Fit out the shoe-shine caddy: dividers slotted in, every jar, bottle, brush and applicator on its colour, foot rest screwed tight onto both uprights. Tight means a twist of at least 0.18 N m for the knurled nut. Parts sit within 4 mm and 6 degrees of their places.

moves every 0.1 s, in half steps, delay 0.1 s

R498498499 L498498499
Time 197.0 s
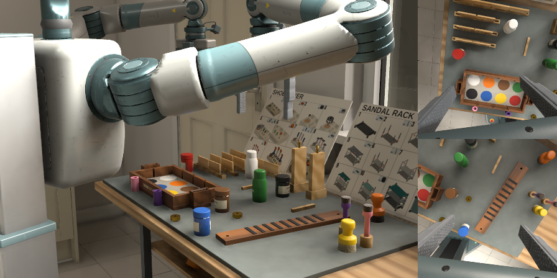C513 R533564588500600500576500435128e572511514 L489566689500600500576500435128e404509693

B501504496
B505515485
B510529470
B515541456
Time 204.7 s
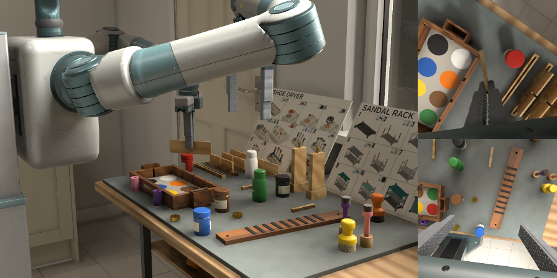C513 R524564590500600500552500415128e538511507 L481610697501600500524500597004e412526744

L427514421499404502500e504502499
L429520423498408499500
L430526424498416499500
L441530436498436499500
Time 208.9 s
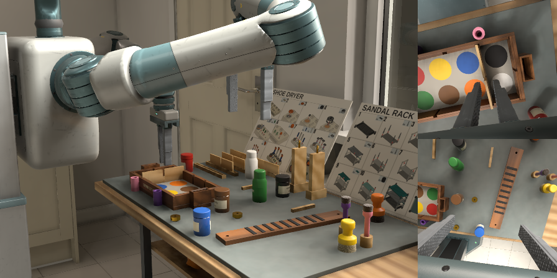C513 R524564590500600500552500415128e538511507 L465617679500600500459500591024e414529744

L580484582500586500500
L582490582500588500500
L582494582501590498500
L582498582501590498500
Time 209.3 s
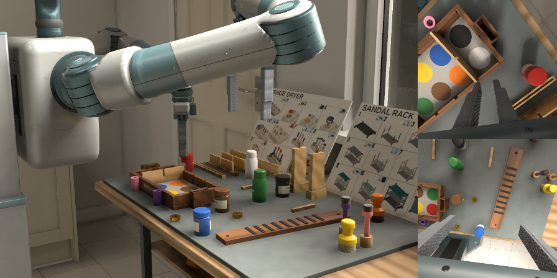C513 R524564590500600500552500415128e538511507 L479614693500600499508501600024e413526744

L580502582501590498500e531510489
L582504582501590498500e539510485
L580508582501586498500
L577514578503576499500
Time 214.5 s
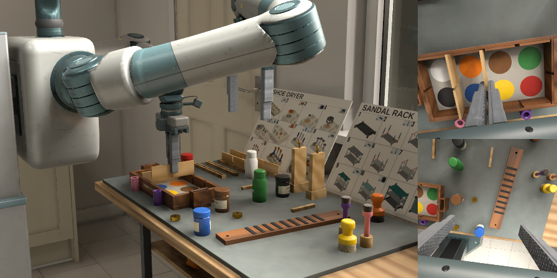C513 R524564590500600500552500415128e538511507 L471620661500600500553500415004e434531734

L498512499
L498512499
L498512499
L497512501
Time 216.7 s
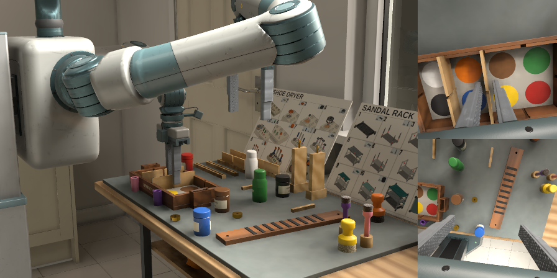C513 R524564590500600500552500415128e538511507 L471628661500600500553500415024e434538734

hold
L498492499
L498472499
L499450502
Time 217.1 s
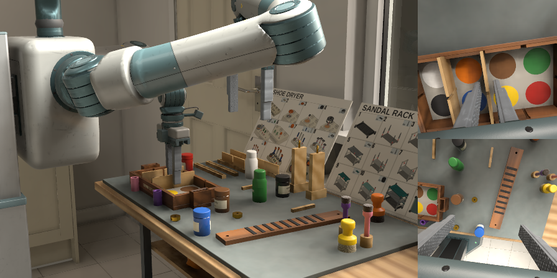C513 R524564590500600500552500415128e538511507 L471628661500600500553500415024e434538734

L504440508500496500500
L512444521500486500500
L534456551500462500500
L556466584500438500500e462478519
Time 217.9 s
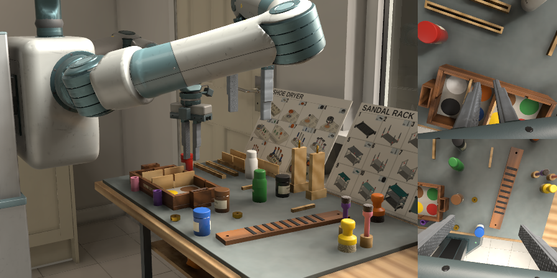C513 R524564590500600500552500415128e538511507 L486615682499600499588500453024e426529738

L587498626503408499500
L587500626503408499500
L587504624503408499500
L586508621503412499500
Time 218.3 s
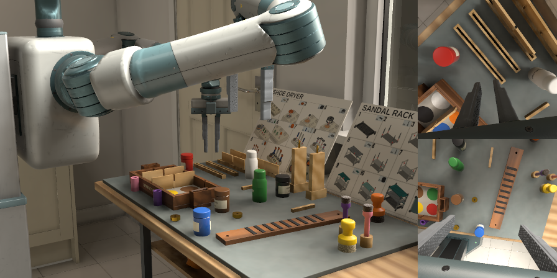C513 R524564590500600500552500415128e538511507 L502614704499600499600501507024e425530739

L580514615503424499500
L570520601503442499500
L551524576503464499500
L534524549
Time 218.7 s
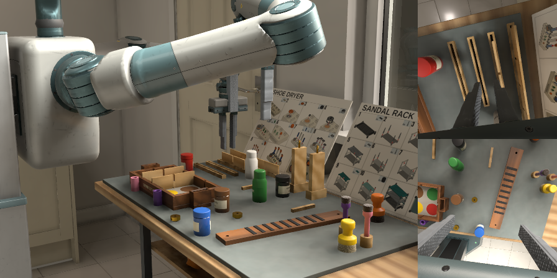C513 R524564590500600500552500415128e538511507 L515617724499600499587501549024e431533736

L517516525
hold
hold
hold
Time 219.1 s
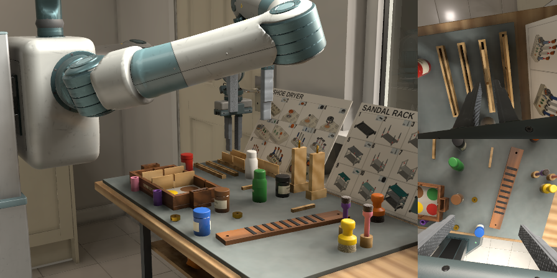C513 R524564590500600500552500415128e538511507 L519620729499600500585501553024e435536734

L498500499501500498500
hold
hold
L499524497e508512494
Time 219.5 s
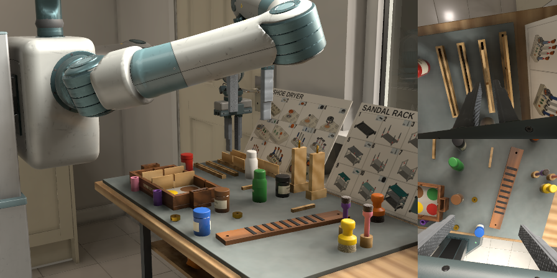C513 R524564590500600500552500415128e538511507 L519620729500600500585500553024e435536734

L499548497e513524492
L499564497
L498558499
L498536499
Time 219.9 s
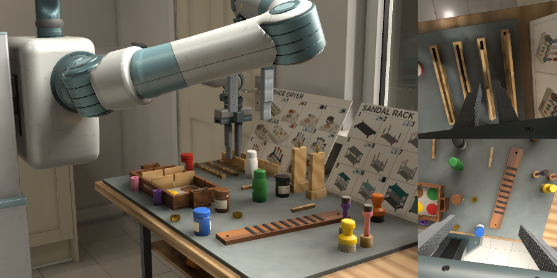C513 R524564590500600500552500415128e538511507 L519628729500600500585500553024e436539733

hold
hold
L498498499
hold
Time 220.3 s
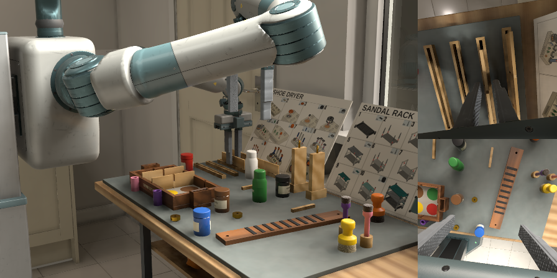C513 R524564590500600500552500415128e538511507 L519631728500600500585500553024e436542733

L498498499500502500476
hold
L498498499500500500500
hold
L498494499
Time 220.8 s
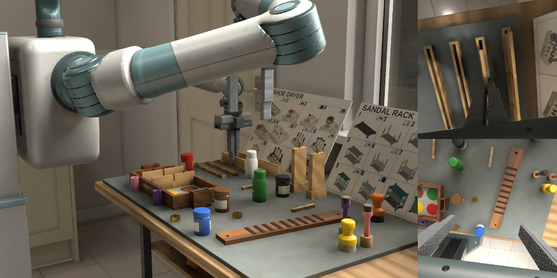C513 R524564590500600500552500415128e538511507 L519632728500600500585500552004e436542733

L497474497
L494450492500496500500
L482430465500480500500
L465426434500460500500
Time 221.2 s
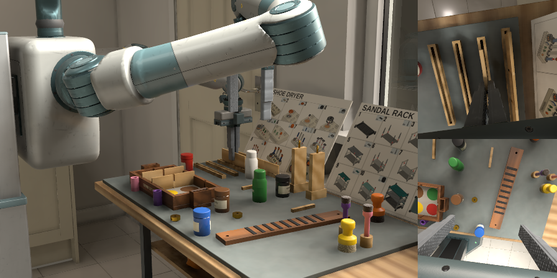C513 R524564590500600500552500415128e538511507 L519627728500600500584500554004e436540733

L450434397500440500500
L438448376498428499500
L432462363497420501500e491458501
L431472359497416501500e501466496
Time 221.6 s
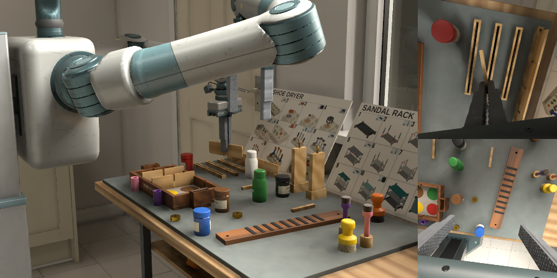C513 R524564590500600500552500415128e538511507 L510616710501600501560499580004e431531736

L430480355497414501500e515470488
L430486355497414501500e522478484
L430492356497416501500e533484477
L431496359497416501500e541486472
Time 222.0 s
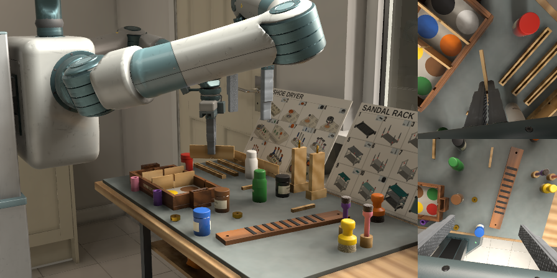C513 R524564590500600500552500415128e538511507 L499612685501600501513499599004e431525735

L431502359497418501500e553490463
L432508361497420501500
L437518372497432501500
L444526384497448501500
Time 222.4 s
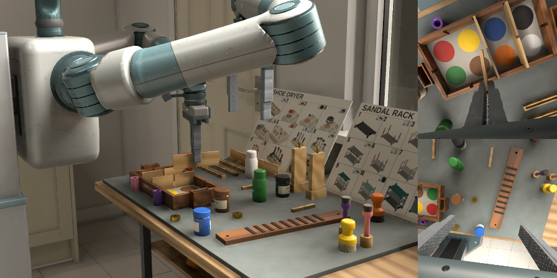C513 R524564590500600500552500415128e538511507 L487613661501600500464500593004e439522729

L457532414499470502500
L472532444
L484524473
hold
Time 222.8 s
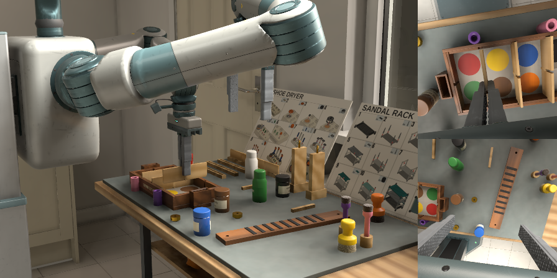C513 R524564589500600500552500415128e538511507 L481619646500600501448499586004e449526722

hold
hold
hold
L498500499
L498502499
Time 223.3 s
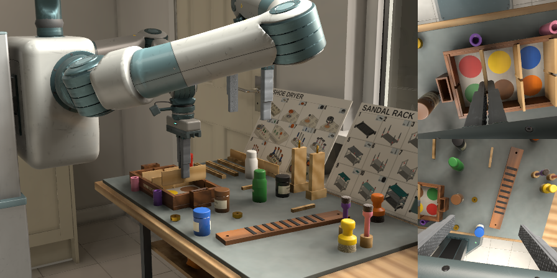C513 R524564590500600500552500415128e538511507 L480620646500600500448500586004e450527721

L498506499499498497500
L498510499
L497512501
L497512501500500500500
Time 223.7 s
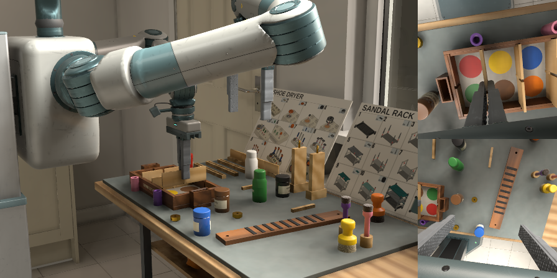C513 R524564590500600500552500415128e538511507 L480621646500600500448500585004e450528721

L497512501e503504497
L498512499
L498512499
L498512499
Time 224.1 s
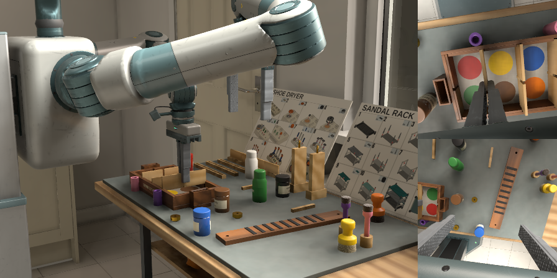C513 R524564590500600500552500415128e538511507 L480623646500600500448500585004e451529721

L499512502
L499512502
L499512502
L499514502
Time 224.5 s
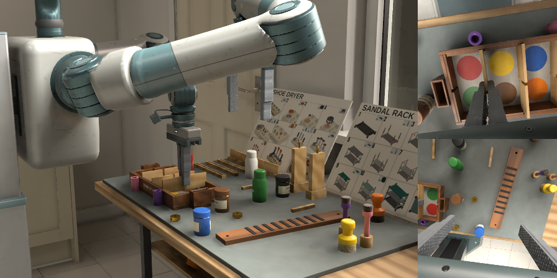C513 R524564590500600500552500415128e538511507 L480626646500600500448500585004e451531721

L499514502
L499514502
hold
hold
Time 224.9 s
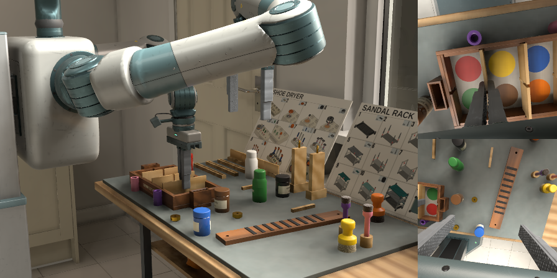C513 R524564589500600500552500415128e538511507 L480628646500600500448500585004e451533721

hold
L497498501
hold
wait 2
L497498501500500500520
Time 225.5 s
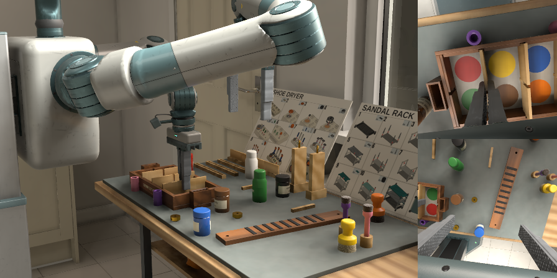C513 R524564590500600500552500415128e538511507 L480629646500600500448500585004e451533721

L500500500
hold
L498500499
L497494501
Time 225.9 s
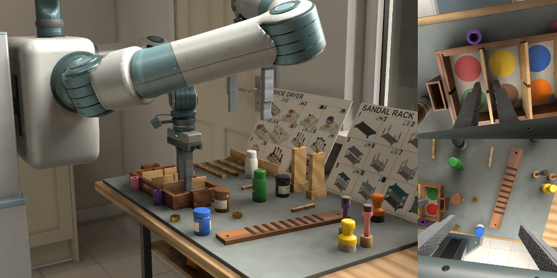C513 R524564590500600500552500415128e538511507 L481629646500600500448500585024e451533721

L496472501
L499448502
L504434508500506500500
L516434520500516500500
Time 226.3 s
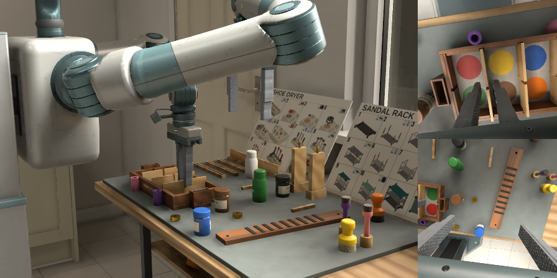C513 R524564590500600500552500415128e538511507 L481623646500600500448500585024e451531721

L542440550500536500500
L570446580500556500500e464468526
L590454604500572500500e464476526
L597462613500580500500
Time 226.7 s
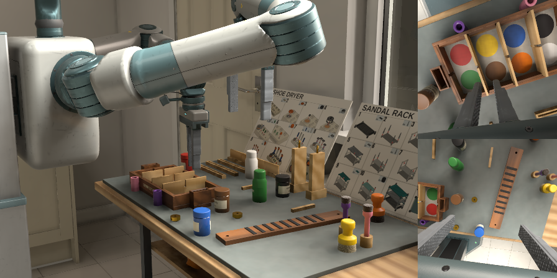C513 R524564589500600500552500415128e538511507 L489613656500600500469500595024e446524724

L599470613501582498500
L599476613501582498500
L599482613501582498500
L601486616501584498500
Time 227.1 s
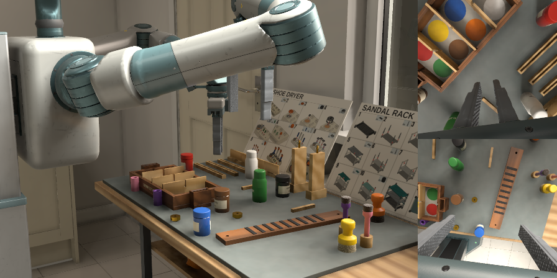C513 R524564590500600500552500415128e538511507 L507608675499600499518501598024e442523727

L601492616501584498500
L601496616501584498500
L601504614503580499500
L598514611503578497500
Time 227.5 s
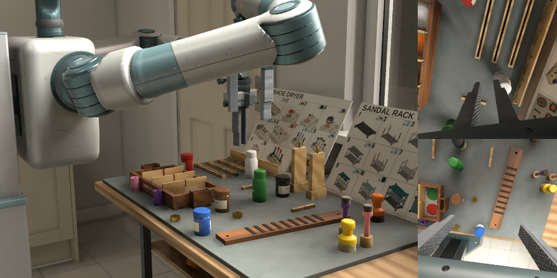C513 R524564590500600500552500415128e538511507 L525607696499600498563502577024e445527726

L588528597503562497500
L569546578
L546556551
L523560527503504499500
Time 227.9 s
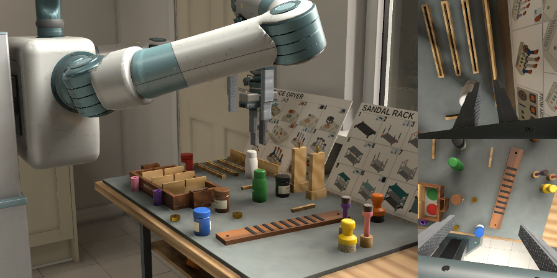C513 R524564590500600500552500415128e538511507 L540612712499600499585502553024e455534718

L508548509
hold
hold
L496500499
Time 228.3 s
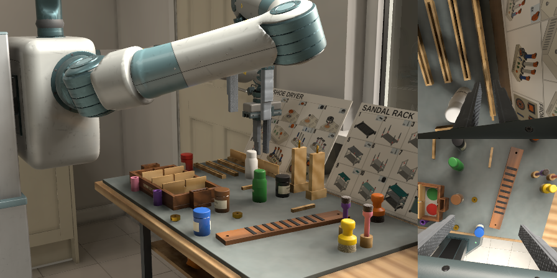C513 R524564590500600500552500415128e538511507 L542620714499600499585501552024e458540714

hold
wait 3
L496498501
hold
hold
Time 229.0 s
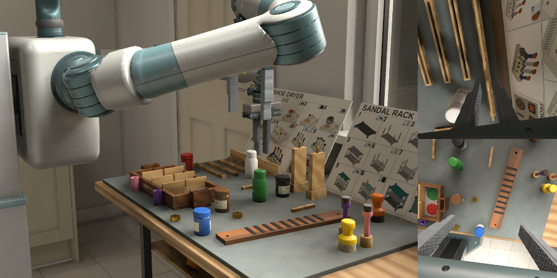C513 R524564590500600500552500415128e538511507 L542620714499600500585501552024e458540714

L496514499
L496532499501500498500
L496548499
L497550501
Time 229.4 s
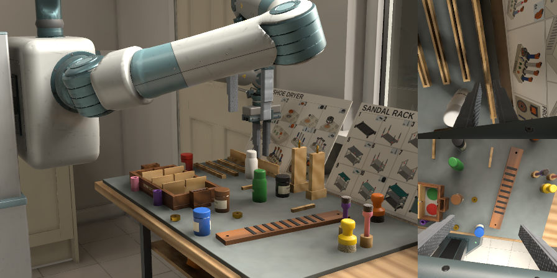C513 R524564590500600500552500415128e538511507 L542623714500600500585500552024e458541714

L498546499
L496536499
L496520499
hold
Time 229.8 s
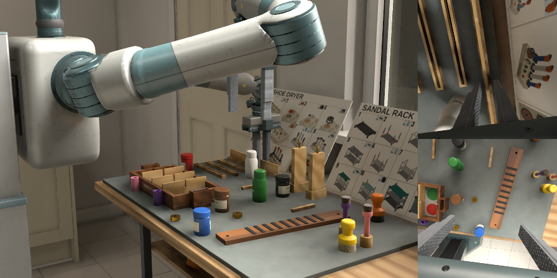C513 R524564590500600500552500415128e538511507 L542631714500600500585500552024e458546714

hold
hold
L497498501500500500476
hold
hold
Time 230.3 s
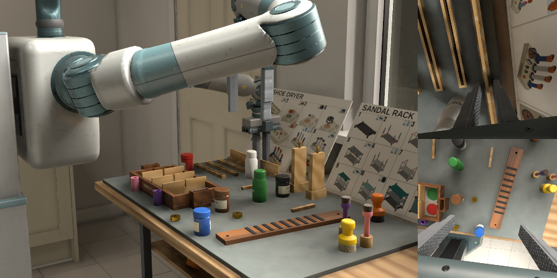C513 R524564590500600500552500415128e538511507 L542632714500600500585500552023e458547714

L496498499
L496494499
L496472499
L496442499
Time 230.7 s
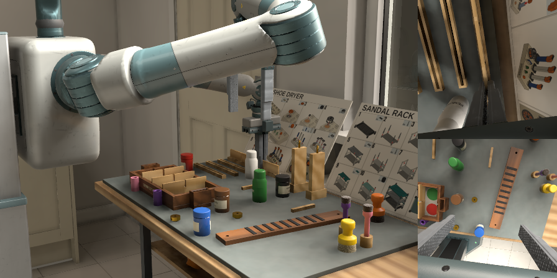C513 R524564590500600500552500415128e538511507 L542632714500600500585500552004e458547713

L496402499e501442504
L491374497
L477362482
L456368460
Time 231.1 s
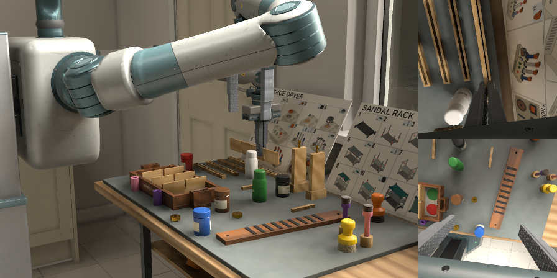C513 R524564590500600500552500415128e538511507 L542618714500600500585499552004e457538715

L432394437
L413420418
L399452405
L391474398
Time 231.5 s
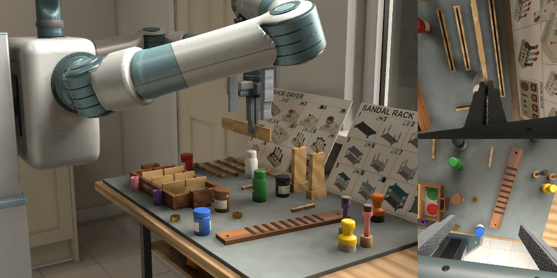C513 R524564590500600500552500415128e538512507 L533598705501600501585499552004e448525722

L387494395
L388504393e467486523
L390516394e478488514
L392524394
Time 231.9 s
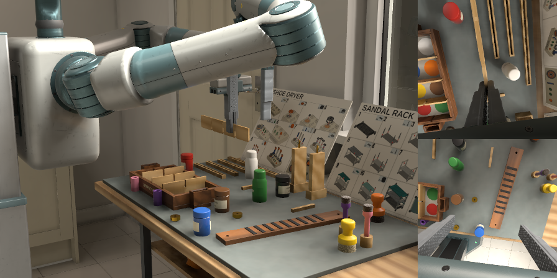C513 R524564590500600500552500415128e538511507 L514595687501600501585499552004e440520729

L391532396
L393540399
L394548399
L399556403
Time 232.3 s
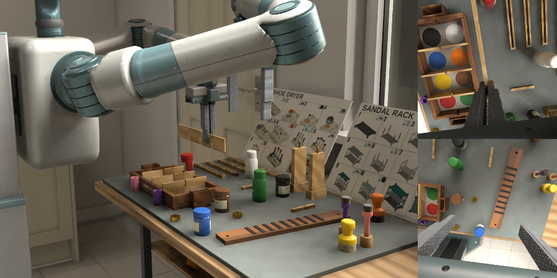C513 R524564590500600500552500415128e538511507 L496600669501600501585499552004e438519730

L411560413e530532485
L428562432e531534483
L453554457
L473544478
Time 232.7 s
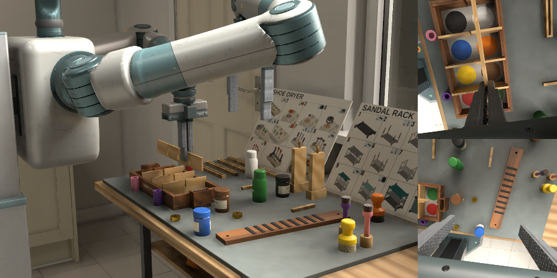C513 R524564590500600500552500415128e538511507 L480611654501600501585499552004e443524727

L488526492
hold
hold
hold
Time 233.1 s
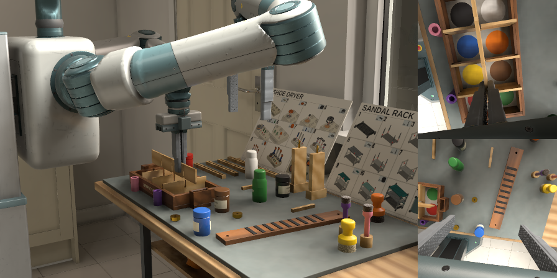C513 R524564590500600500552500415128e538511507 L477617651500600500585500552004e445528726

hold
L499502502497500501500
L499506502497500503500
L499510502
L497512501
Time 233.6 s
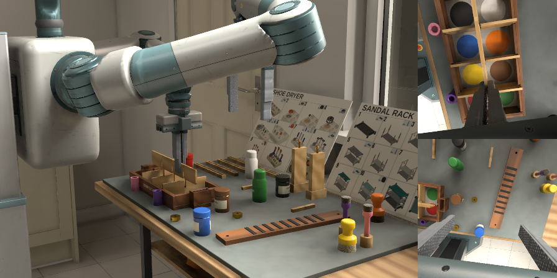C513 R524564590500600500552500415128e538511507 L477617651499600499585501552004e444529727

L498512499
L498514499
L498514499
L497514501
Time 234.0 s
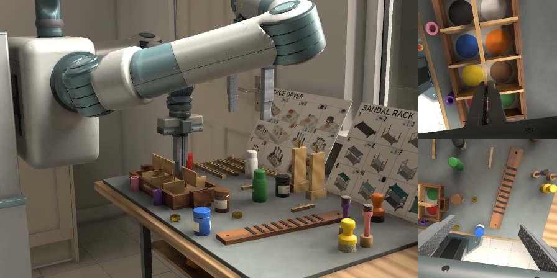C513 R524564590500600500552500415128e538511507 L477620651499600499585502552004e444531727

L497512501
L499510502
L499510502
L497512501
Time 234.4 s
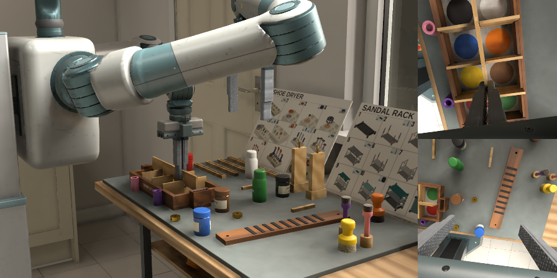C513 R524564590500600500552500415128e538511507 L477622651498600499585502552004e445533727

L497512501
L497514501501500498500
L498512499
L498512499503500497500
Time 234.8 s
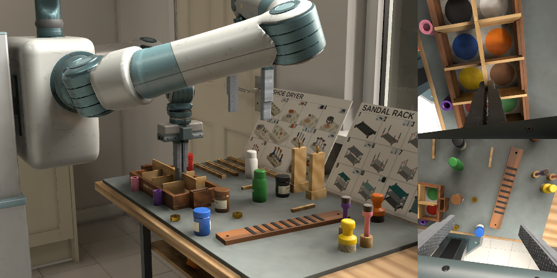C513 R524564590500600500552500415128e538511507 L477625651498600499585502552004e445535727

L496512499
L496512499
L496512501
L497512501
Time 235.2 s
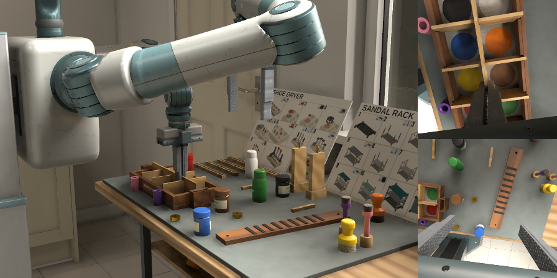C513 R524564590500600500552500415128e538511507 L477627651500600500585500552004e446536726

L497510501
hold
hold
hold
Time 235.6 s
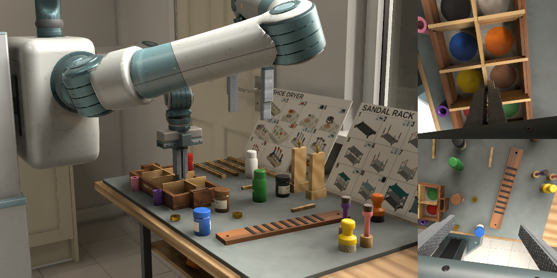C513 R524564590500600500552500415128e538511507 L477629651500600500585500552004e446538726

L498500499500500500540
L498500499500500500540
L498500499500500500540
L497498501500500500523
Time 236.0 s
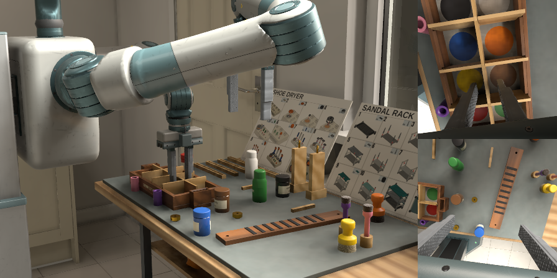C513 R524564590500600500552500415128e538511507 L477629651500600500585500552045e446538726

hold
hold
R503490491 L496486499e500486500
R515478473 L498462499e497466503
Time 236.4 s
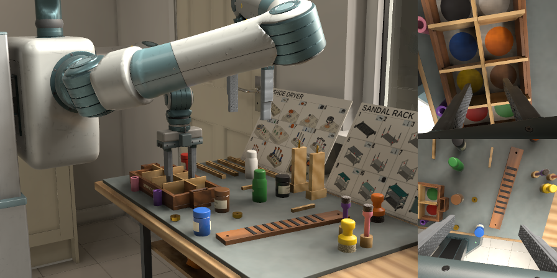C513 R524564590500600500552500415128e538511507 L477629651500600500585500552062e446538726

R534470444500502500500 L502442494
R555470411 L511434485
R569478388500504500500 L532440460
R579486377e456536399 L561446430
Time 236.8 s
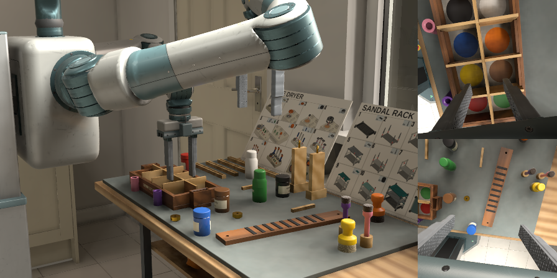C513 R531559579500600500552500414128e535513499 L478620649500600500585500552062e446531725

R580494373498504499500e452534404 L585456404
R582498374499504497500 L597468391
R577506376499504497500 L598480389
R573510381499504497500 L591494398
